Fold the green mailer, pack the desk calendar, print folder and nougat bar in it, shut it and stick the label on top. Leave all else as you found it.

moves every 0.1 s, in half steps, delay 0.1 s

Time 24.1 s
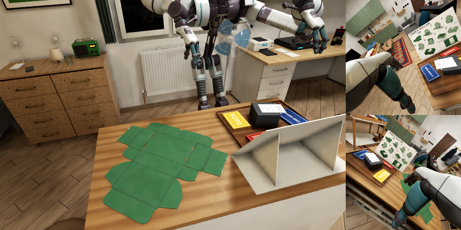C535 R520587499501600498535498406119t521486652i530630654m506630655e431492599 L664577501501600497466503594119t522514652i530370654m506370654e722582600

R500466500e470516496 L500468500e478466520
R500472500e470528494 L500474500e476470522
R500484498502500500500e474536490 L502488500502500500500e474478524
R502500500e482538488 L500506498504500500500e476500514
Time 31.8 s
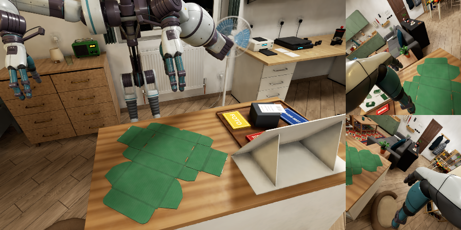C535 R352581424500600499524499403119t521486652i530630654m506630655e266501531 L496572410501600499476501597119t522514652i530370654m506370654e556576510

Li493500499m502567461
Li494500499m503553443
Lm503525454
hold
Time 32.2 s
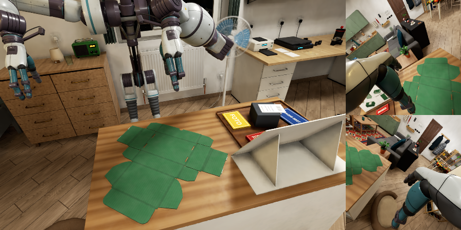C535 R352581424500600499524499403119t521486652i530630654m506630655e266501531 L496572410501600499476501597088t522514652i523371653m508440615e556576510

Lm500501494
hold
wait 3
Ri499500500m500495500
Ri496500500m500471496
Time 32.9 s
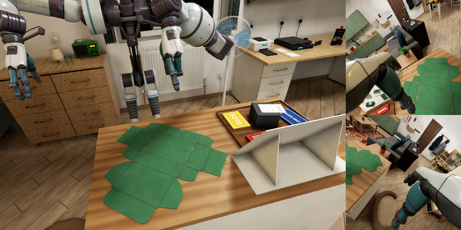C535 R352581424500600499524499403119t521486652i530630654m506629654e266501531 L496572410501600499476501597085t522514652i522371653m509446593e556576510

Ri494500499m501438475
Ri493500499m502439452
Rm502463450
Rm502486471
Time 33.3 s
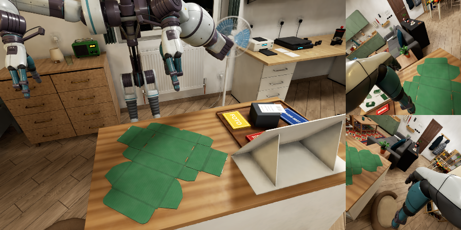C535 R352581424500600499524499403087t521486652i522629653m508559608e266501531 L496572410501600499476501597085t522514652i522371653m509446593e556576510

Rm501496490
Rm500498493
hold
hold
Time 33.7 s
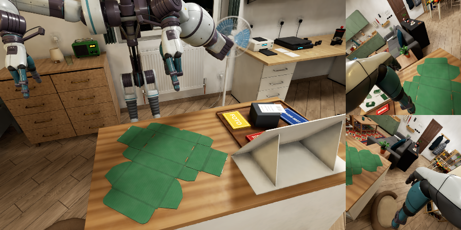C535 R352581424500600499524499403085t521486652i521630653m508555595e266501531 L496572410501600499476501597085t522514652i522371653m509446593e556576510

hold
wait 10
Re496512500
Re488540500
Re482566500
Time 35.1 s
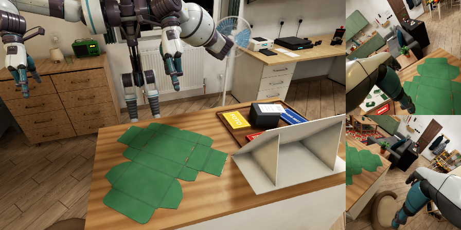C535 R352581424500600499524499403085t521486652i521629653m508554593e266502531 L496572410501600499476501597085t522514652i522371653m509446593e556576510

Re482578498
Re486578496
Re490570496
Re494564496
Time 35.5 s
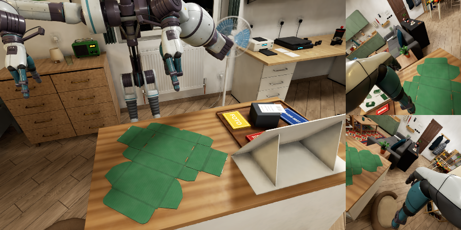C535 R352581424501600499524499403085t521486652i521629653m508554593e262517531 L496572410501600499476501597085t522514652i522371653m509446593e556575510

R500500500e496552498
Re496542496
R498500500e496532496
Re496524498
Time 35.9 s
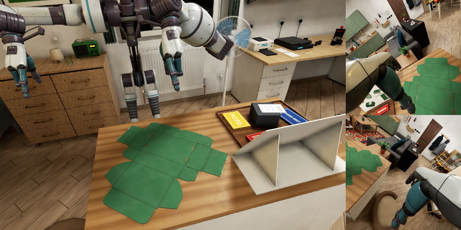C535 R352581424501600499524499403085t521486652i521629653m508554593e261528530 L496572410501600499476501597085t522514652i522371653m509446593e556575510

R498502502e498516498
Re498510498
hold
Re500508498
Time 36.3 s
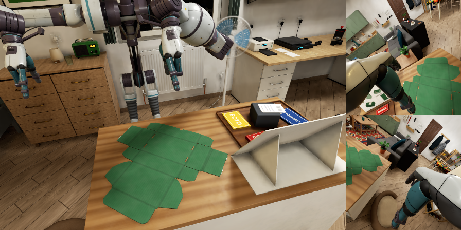C535 R352581424500600499525499403085t521486652i521629653m508554593e261531530 L496572410501600499476501597085t522514652i522371653m509446593e556575510

hold
R498500500e500508502 Le500498500
Re500506498
hold
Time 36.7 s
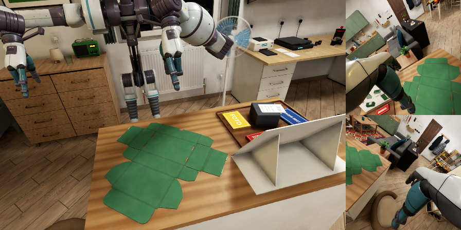C535 R352582425500600500525500403085t521486652i521629653m508554593e261533530 L496572410501600499476501597085t522514652i522371653m509446593e556575510

R498498500500502500500e500504502 Le500500496
Re500506500
hold
hold
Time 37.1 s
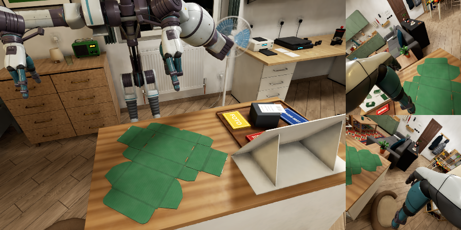C535 R352581424500600499524499403085t521486652i521629653m508554593e261533530 L496572410501600499476501597085t522514652i522371653m509446593e556575510

hold
R500502500
Re498502504
Re500504504
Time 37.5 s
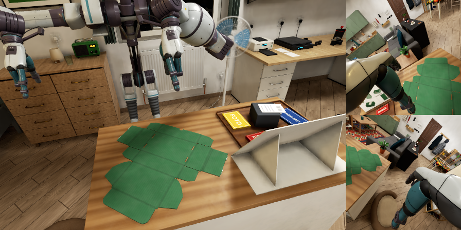C535 R352582424500600500524500403085t521486652i521629653m508554593e261534530 L496572410501600499476501597085t522514652i522371653m509446593e556575510

hold
R498500500500500498500e500504502
R498502500e500508502 Le500504498
R500498500
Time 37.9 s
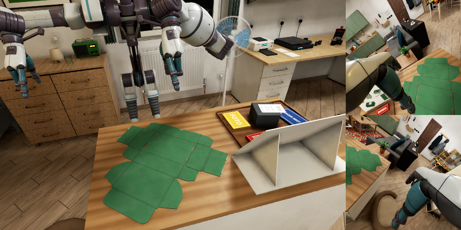C535 R352582424500600500524500403085t521486652i521629653m508554593e261535530 L496572410501600499476501597085t522514652i522371653m509446593e556576510

R500494500
hold
hold
hold
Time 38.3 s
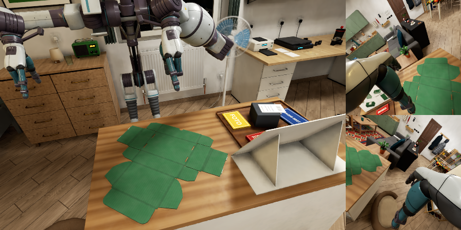C535 R352581424501600499524499403085t521486652i521629653m508554593e261535531 L496572410501600499476501597085t522514652i522371653m509446593e556576510

hold
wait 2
R500502500
hold
Re500508500 Le500500502
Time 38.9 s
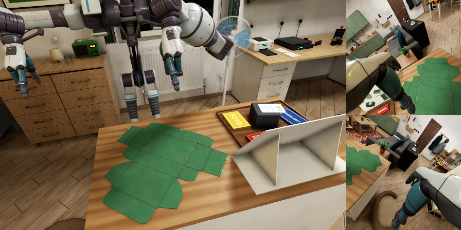C535 R352582424501600499524499403085t521486652i521629653m508554593e261535531 L496572410501600499476501597085t522514652i522371653m509446593e556576510

hold
R502500500
hold
hold
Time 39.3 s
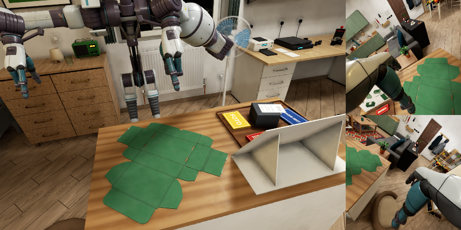C535 R352581424500600499525499403085t521486652i521629653m508554593e261536531 L496572410501600499476501597085t522514652i522371653m509446593e556576510

hold
hold
hold
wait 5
R518506500500500498500t500501500i500495502 L506510494500506500500t500499500i500505501
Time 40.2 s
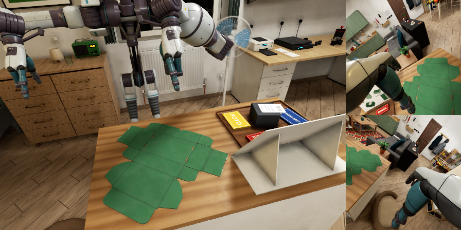C535 R352582424500600499525499403085t521486652i521629653m508554593e261536531 L496572410501600499476501597085t522514652i522371653m509446593e556576510

R538514499500498498500t500504501i500489502 L512524488498514500500t500496501i500511502
R564522495500496500500t500507501 L520542480498522502500t500493501i500513501
R586528491498494500500t500509501i500494500 L528552474498530502500t500491501i500512501
R600532492498492500500i500497500 L534558469496534502500t500490500i500511500
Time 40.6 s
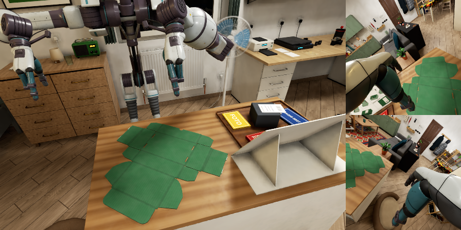C535 R361585424501600499526499404074t522492653i521618655m508554593e262536525 L498578407500600498487502599073t522508653i522384654m509446593e558578513

R602534494498492500500t500505500 L535562467496536502500t500490500i500510500
R602534494498492500500i500497500 L532562469496538502500t500490500i500510494
R602532494496492498500t500507501i500492501m500500497e545510419 L530562470496538502500t500490500i500506496
R602534494496494498500t500501500i500499500m501500500e551510417 L530562468496538504500t500491498i501505492
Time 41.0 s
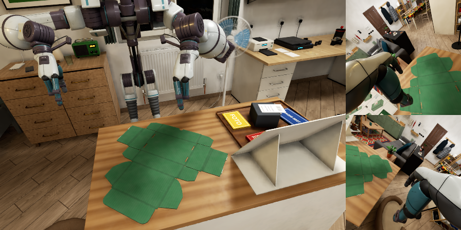C535 R383592423501600498532498405065t522499653i522615655m508554593e270539508 L505590400500600497514503599053t522495653i522398651m509446593e561583518

R604532494496494498500i500503500m500500501e557514417 L532562469496538504500t500490492
R604536494498492500500e561520419 L532562469494538502500t501493497i500503498
R604534492498492500500e565522421 L533562467494538502500t500491502i501509497m500500497
R602536494498492498500e569522425 L532566469496536502500t500503503i500500499m500500499
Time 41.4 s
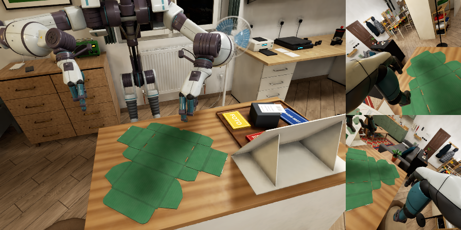C535 R405599421502600496536496407065t522500653i521616655m508554593e282542491 L512603394498600494541506591039t522483649i522403646m509446593e561586521

R602536494498492498500 L530574470498536502500t500500494m500500501
R602532494496492498500 L526580472496530502500t500497497i499500500m500500501
R602534492496494498500 L520594478496522502500t500489499i501509499m500500496
R602536494496494498500e581526439 L510606490498512502500t500501498i500498501m500500501
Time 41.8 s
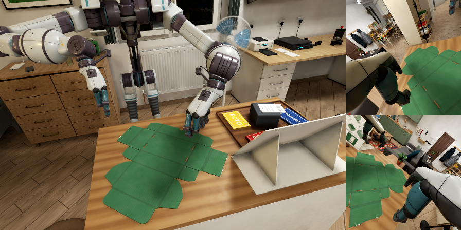C535 R427606420503600495541494409065t522500653i521616655m508555593e297547476 L518619388495600494561508579035t522480648i523405644m509446592e557589518

R602534494496492500500e585522443 L504598496t500505496i499494501m500500502
R602534494496492500500e585524449 L502576500t500506496
R596540494498492498500e583530457 L500550502500500498500
R580562495498494498500e570540469 L500526502t500500499
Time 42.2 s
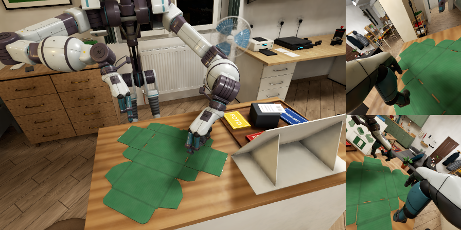C535 R448614419503600493546493411065t522500653i521616655m508555593e315552463 L519637386494600494564509576038t522482644i522402645m509446593e553596519

R558582497e554548481 L500510500
R532594499498498498500e532552495 L500498500498500500500
R510594500e514552506
R498578502e504542510
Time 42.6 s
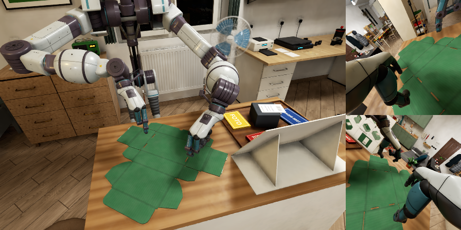C535 R460633418504600493548492413065t522500653i521616655m508555593e328564459 L519640387494600493564509576038t523482644i522402645m509446593e552597519

R496554500 L498498500
R498528500
R498512500
hold
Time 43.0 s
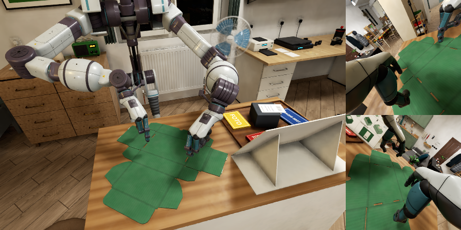C535 R459640418505600493548492413065t522500653i521616655m508555593e329568460 L518640387494600493564509576038t523482644i522402645m509446593e552597519

hold
hold
R500500500e498524508
Re496550518
Re496564524
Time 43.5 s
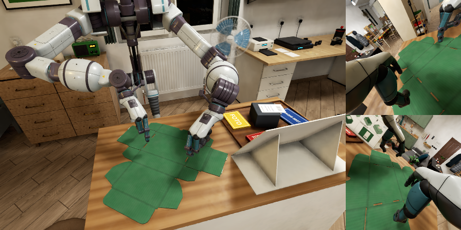C535 R459640418505600493548491413065t522500653i521616655m508555593e328569461 L519640387494600493564509576038t523482644i522402645m509446593e552597519

Re498564526
Re502564526
Re504564528
R502502502498500502500e508564530
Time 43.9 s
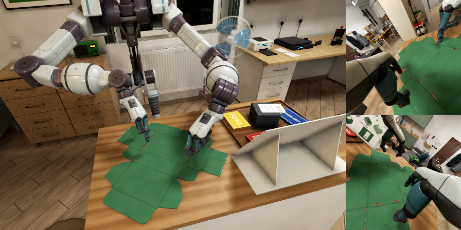C535 R459640418505600493548492413065t522500653i521616655m508555593e328582466 L519640387494600493564509576038t523482644i522402645m509446593e552597519

Re512564530
Re511564532
R500502500e513564534
R502498498e517562534
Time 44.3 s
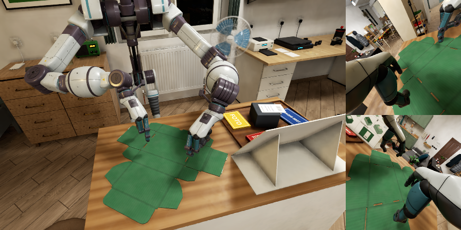C535 R459640418504600493548492413065t522500653i521616655m508555593e330596472 L519640387494600493564509576038t523482644i522402645m509446593e552597519

Re519562536
R502504502e523564538
R502500500498500500500e527562538
R502498500e529560540
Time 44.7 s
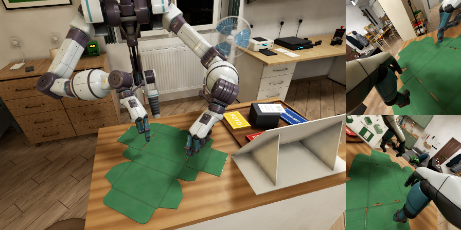C535 R459640418505600493548492413065t522500653i521616655m508555593e335612482 L518640387494600493564509576038t523482644i522402645m509446593e552597519

Re533560543
R502500502e539560543
Re537550539
hold
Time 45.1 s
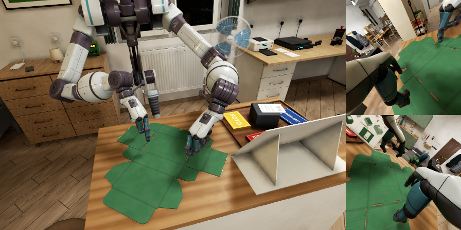C535 R459640418505600493548491413065t522500653i521616655m508555593e341621488 L519640387494600493564509576038t523482644i522402645m509446593e552597519

hold
hold
R500502500
hold
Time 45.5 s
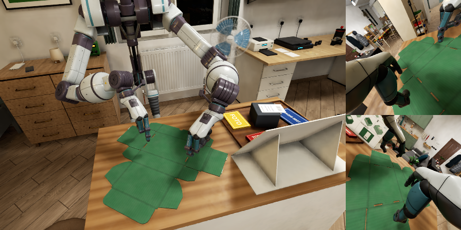C535 R459640418505600493548491413065t522500653i521616655m508555593e343624491 L519640387494600493564509576038t523482644i522402645m509446593e552597519

R502502500 L502502500
R502512500 L502516500
R502526502500498500500 L502534500
R504542504 L502552500
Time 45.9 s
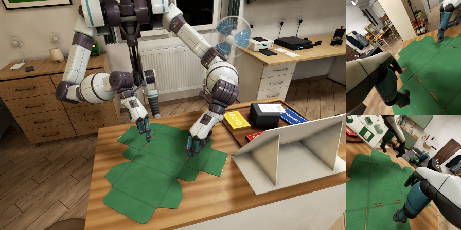C535 R459642418505600493548491413065t522500653i521616655m508555593e343625491 L519642387494600493564509576038t523482644i522402645m509446593e552597519

R506550504 L502560500
R506546504 L500552500
R502534502 L500538500
R500518500 L502518500
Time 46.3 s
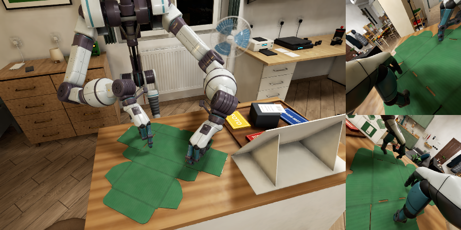C535 R460651419505600493548492413065t522500653i521616655m508555593e343628495 L519653387494600494564509576038t523482644i522402645m509446593e549601520

hold
hold
L500500500
hold
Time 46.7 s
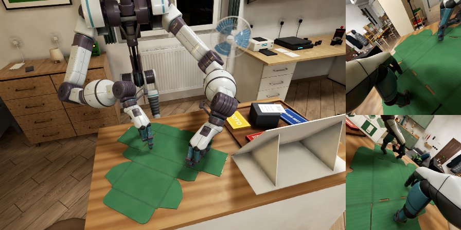C535 R460653419505600493548491413065t522500653i521616655m508555593e343628496 L519655387494600493564509576038t523482644i522402645m509446593e548602520

R500504500 L500504500
R500506500 L500506500
R500508500 L498508500
R500508500
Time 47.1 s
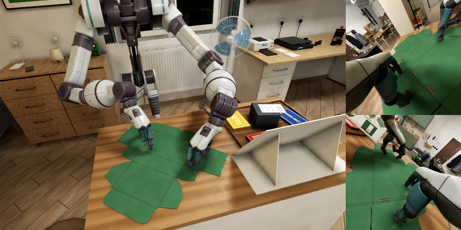C535 R460653419505600493548491413065t522500653i521616655m508555593e343628496 L519655387495600493564509576038t522482643i522402645m509446593e548602520

L500508498
L500508498
Lt500501500
hold
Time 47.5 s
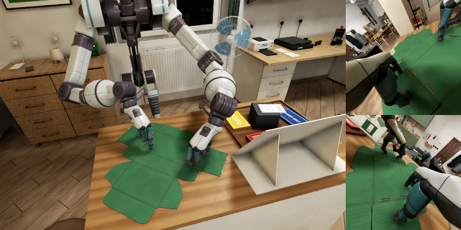C535 R460653419504600493548492413064t521500653i521616655m508555593e343628496 L519655387495600494564508576038t522482643i522402645m509446593e548602520

Rt500499500
Lt501501501
L500506498500498502500
R496506492498494500500 L502506504500494502500
R490506486496488500500 L502506510498488502500t501502501
R486504480496486500500t499499500 L504506516498484502500
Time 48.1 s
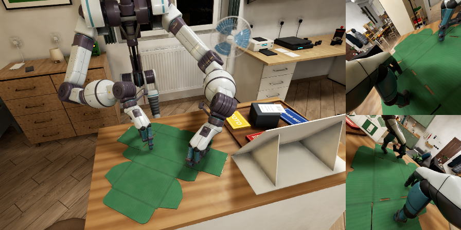C535 R460653419504600494550493414065t523500653i521616655m508555593e343628495 L519655387495600494563508577037t521481643i522402645m509446593e548602520

R484504478496484498500t496501500 L504506520500484502500t502504501
R482504476496482498500 L504508520500482502500
R482504476496480498500t495503500 L504508520500482502500t503504501
R486504476496480500500t495503500 L502508522498482502500t503504501
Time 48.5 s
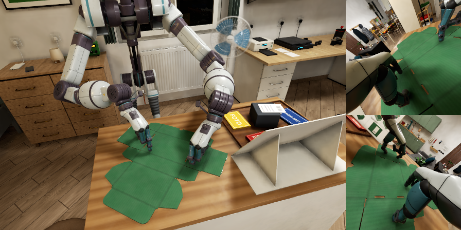C535 R457653415505600493560492421067t524497653i521616655m508555593e338623492 L520655391495600493552509585037t521481643i522402645m509446593e553605528

R486506476498482500500 L500510522498482500500t503505501
R488506476498482498500t495504500 L500510522500482500500
R486504476498482498500 L498510522500482502500
R486504476498482498500 L498510522500482502500t502505501
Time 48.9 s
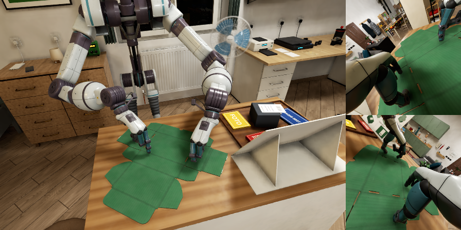C535 R456653411505600493569492428067t522498653i521616655m508555593e335620490 L520655395496600492542509590037t522481643i522402645m509446593e555607533

R488506474498482498500t496503500 L498512524500482500500t502505501
R492506476498480498500 L496512524500482500500t502506501
R490506476500480500500 L496510524500482502500
R490506474498482498500 L496512524500482502500
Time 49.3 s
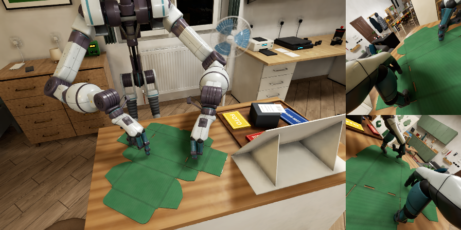C535 R454653406506600494579491439065t521500653i521616655m508555593e333615485 L520655400497600491529509595038t522482643i522402645m509446593e557610539

R490504474498482498500 L494512524500482500500
R492506476498482498500t498503501 L492512524500482500500t502505502
R494506476498482498500t499502501 L492510524500480500500
R494506476500482498500 L492512524500480500500
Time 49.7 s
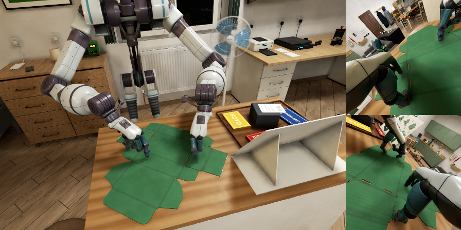C535 R453653402507600495585491448065t520500653i521616655m508555593e333612483 L519655404498600491518509598039t522482643i522402645m509446593e557612543

R494506476500482498500t498502500 L490512524500482500500
R494506478500482498500 L490512522500484500500t501504501
R496506482498484498500 L492512520500486500500
Rt499500500
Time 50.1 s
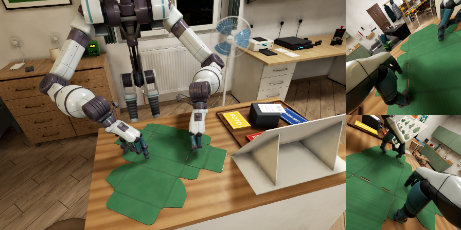C535 R452653398507600496591492460064t521501654i521616655m508555593e335608479 L517655409499600491504509600038t522482644i522402645m509446593e556616548

R498506494 L496510506500496500500
Lt502505500
Rt498500499
R498504498t499500500 L500508502t502501497i501502497
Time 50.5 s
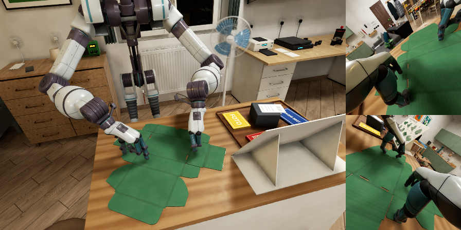C535 R452653397508600496592491463065t522500654i521616655m508555593e335608479 L517655410500600492501508600038t522482643i522402645m509446593e556617548

R498496498t500504500i500496500 L500492502t502495492i502505492
R498484500t500507500i500493500 L500476496498500502500t502494491i502505492
R498474508t500510500i500490500 L504468478496504502500t500494494i501504494
R498474520500504498500t500509499i500490496 L511480460498508500500t500496500i500503500m500500499
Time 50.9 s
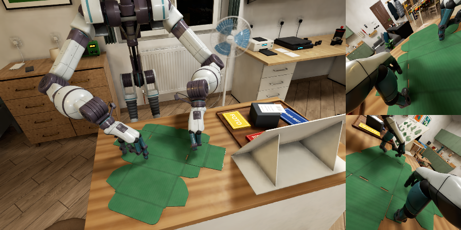C535 R451652397508600496592491463059t522504653i522612655m508555593e334608479 L517653410499600491501509600031t524478636i524407638m509446593e556616548

R497488534500506498500t501510492i501490490 L517494438498512500500t500501500i500500499m500500499
R497500544500510498500t502511486i502491486 L521498420496516502500t500501502i500501499
R495506556500512498500t502509484i503492485 L523500410494518502500t500496501i501505498m500500497
R495506566498514496500i501497492 L525500408494518500500t500499498i500500499m500500501
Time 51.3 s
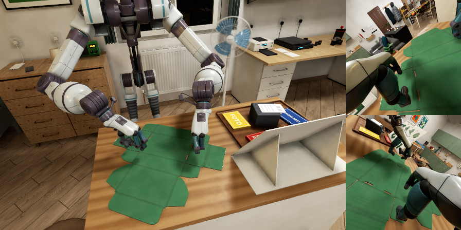C535 R451648403509599495590490459037t523518646i523597645m508555593e330609482 L520650398498599489510511599029t524476635i525409636m509445592e555612539

R493504572498516496500t500504493i499501501 L525498408494518500500i500498500
R493506572498516496500t500502497i500499499 L523498410494518502500t500502498m500500502
R495506572500514496500t501501498 L523500412492518502500
R495508572500514498500 L523504418494516500500
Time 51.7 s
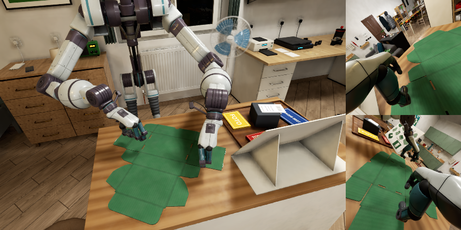C535 R449648417511599492585486449029t524525634i524594638m508555593e322613491 L525649378496599486523514596027t524475633i525409635m509446593e548605523

R493506570498516498500t500500499 L519512434494512500500
R495504570498516496500t499500500 L513522454496510500500
R495506572500514496500 L506536478
R495504570500514498500 L502536494
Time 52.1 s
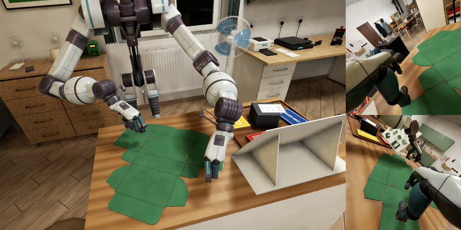C535 R448650433513599489577483438028t524525633i524592636m508555593e317620504 L530652363493598484533517593028t524475633i525409635m509446593e538598507

R495506558498512498500 L502528502
R497510548498510498500 L502514502
R498522530500506500500 L500502500
R498532516500504500500
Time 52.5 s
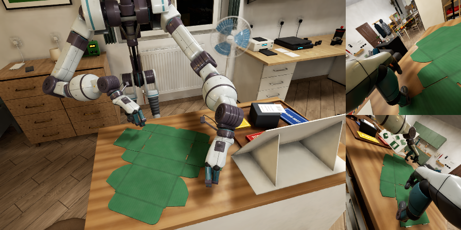C535 R447651444514598487571481432028t524525633i524592636m508555593e315625512 L530656363493598483533518593028t524475633i525409635m509446593e537599508

R498536506
R500530502
R500518500
hold
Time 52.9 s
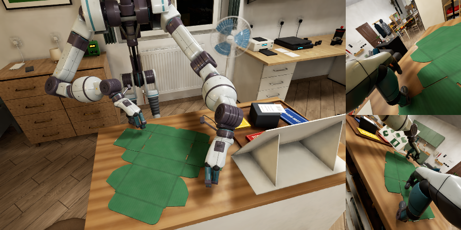C535 R446657445513598487570481431028t524525633i524592636m508555593e315627515 L530656363494598483533518593028t524475633i525409635m509446593e537599508

hold
hold
hold
R500502500 L500504500
R500504498 L500504500
